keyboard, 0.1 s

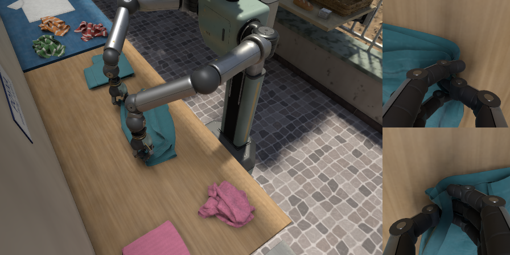R -381 1037 1028, 3 100 2, 83 -4 55, 1, tips 0 -7 143, 23 10 145, 0 12 146, -23 9 146. L -221 1021 683, 0 100 0, -84 0 -55, 0, tips 0 1 140, 23 14 139, 0 -15 148, -23 10 140. Base. Camera 1898, -1 77 64, 100 1 0

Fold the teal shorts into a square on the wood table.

R> r6 x1 L> d1 r6 w1
